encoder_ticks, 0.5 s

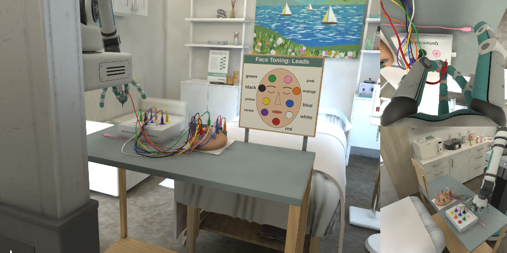R joints -28 49 90 -16 40 6, 605 245 166, 11 -15 -98, 81 58 0, 7, tips 0 -12 145, 89 -29 145, 7 10 146, -7 8 145, -90 -29 145. Torso joints 877. Base. Camera -589 -612 430, 88 40 -25, 42 -91 3
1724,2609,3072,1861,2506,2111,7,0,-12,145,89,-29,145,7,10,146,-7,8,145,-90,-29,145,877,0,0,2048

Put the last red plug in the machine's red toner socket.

1846,2737,2811,2027,2649,2487,0,0,-4,141,90,-29,144,2,1,140,-2,5,142,-89,-29,145,877,0,0,2048
